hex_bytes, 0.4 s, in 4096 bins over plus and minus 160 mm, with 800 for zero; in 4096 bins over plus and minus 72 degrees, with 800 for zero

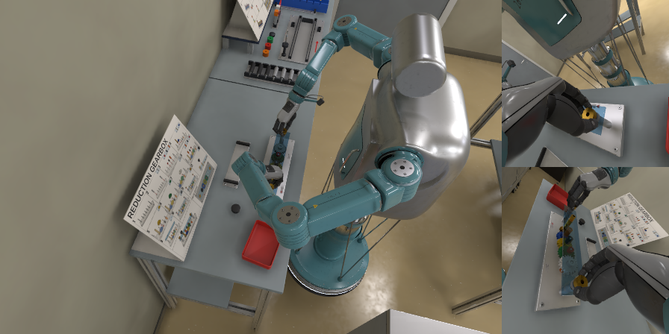R 190 1073 922, 1 100 0, -73 1 -68, 19, tips 14 29 124, 21 64 125, 4 62 125. L 126 1075 649, 1 100 0, -85 0 -52, 20, tips 16 -30 124, 21 -65 125, 4 -63 125. Base. Camera 1180, 4 82 56, 100 -5 0

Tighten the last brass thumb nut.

8018108027FF804CD8F3980080080080080080080080080080480A8027FA7F3CD4F28800800800800800800800800800800800800
